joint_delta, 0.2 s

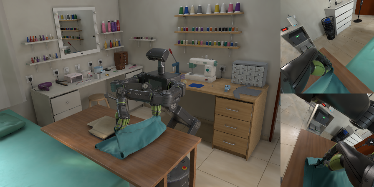R joints 90 -1 -85 116 -120 61 -132, 259 209 933, 4 16 -99, 22 96 16, 0, tips 14 36 125, 23 50 126, 6 52 126, -13 47 122, -27 49 109. L joints 97 30 -83 68 49 -101 119, 662 287 998, 37 -6 -93, -15 -99 1, 0, tips 13 -41 124, 23 -50 126, 3 -51 126, -12 -47 122, -28 -49 110. Torso joints 323. Base. Camera 1264 1335 1644, -57 -75 -34, -79 62 -5

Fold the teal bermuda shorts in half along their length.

R495511496511490497502500t505531486i496483492m500489494r500499500l500501500 L495487500494497499508500t506472487i496517492m502511494r500500500l500500500 B500500500
